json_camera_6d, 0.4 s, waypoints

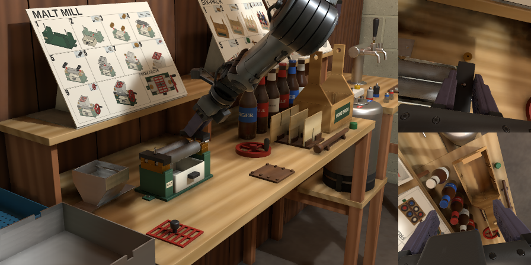R 449 -408 1807, -3 95 31, 65 25 -72, 94. L -13 -11 1342, -52 61 60, 59 -25 77, 29. Base. Camera 1332, 0 -95 -30
{"right": {"position": [0.449, -0.408, 1.807], "rotation": [0.760, -0.176, 0.626, 0.649, 0.252, -0.718], "gripper": 0.094}, "left": {"position": [-0.013, -0.011, 1.342], "rotation": [-0.618, -0.750, 0.236, 0.592, -0.247, 0.767], "gripper": 0.029}, "base": [0.000, 0.000, 0.000]}

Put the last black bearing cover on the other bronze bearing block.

{"right": {"position": [0.449, -0.408, 1.807], "rotation": [0.760, -0.176, 0.626, 0.649, 0.252, -0.718], "gripper": 0.094}, "left": {"position": [-0.013, -0.001, 1.345], "rotation": [-0.618, -0.750, 0.236, 0.592, -0.246, 0.768], "gripper": 0.000}, "base": [0.000, 0.000, 0.000]}
